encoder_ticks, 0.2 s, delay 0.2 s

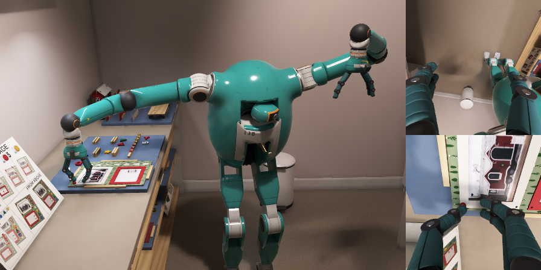R joints -15 79 34 63 -98 88 58, 227 -765 53, 1 -1 -100, 7 100 -1, 23, tips 0 -21 145, 12 20 147, -12 20 147. L joints -54 107 109 123 -55 109 -40, 268 349 335, 0 0 -100, 0 -100 0, 126, tips 0 75 145, 12 -74 147, -12 -74 147. Torso joints 444. Base. Camera 1666 -433 745, -93 11 -35, 13 99 -3
1879,2947,2435,2767,935,3050,2704,23,0,-21,145,12,20,147,-12,20,147,1435,3262,3283,3450,1426,3288,1587,126,0,75,145,12,-74,147,-12,-74,147,444,0,0,2048

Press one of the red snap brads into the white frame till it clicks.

1891,2942,2419,2759,936,3045,2698,24,0,-21,145,12,20,146,-12,20,147,1436,3265,3284,3449,1426,3289,1590,126,0,75,145,12,-74,147,-12,-74,147,443,0,0,2048
